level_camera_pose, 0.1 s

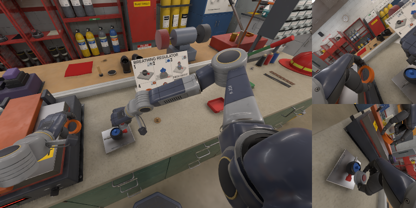R -172 527 349, -11 92 37, -96 0 -28, 20, tips 15 22 124, 16 71 125, 6 44 63, -10 41 57, -22 41 52. L -345 430 272, -8 91 40, 24 41 -88, 53, tips 15 -12 124, 23 -79 125, 6 -79 126, -10 -43 56, -22 -42 51. Base. Head -22 47. Camera 651, 0 73 68, 100 0 0
R457632337489592537404500472020t500500500i500500500m500500500r500500500l500500500 L414608318492591540524541412053t500500500i500500500m500500500r500500500l500500500 B500500500 E500500

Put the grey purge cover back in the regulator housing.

R450632334486592536406499466005t501514497i501488497m500501499r499501499 L414608318492591540524541412038t502480497i499509499m500511498r500501500
